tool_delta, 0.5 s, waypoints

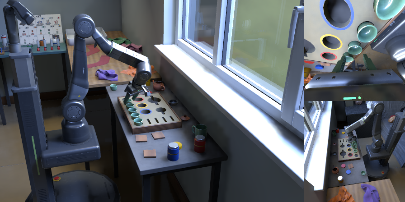R -124 761 1668, -37 86 34, -68 -1 -73, 54. Base. Camera 1584, 0 42 91, 100 0 0

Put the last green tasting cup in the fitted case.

R398450530498518492510 B500500500
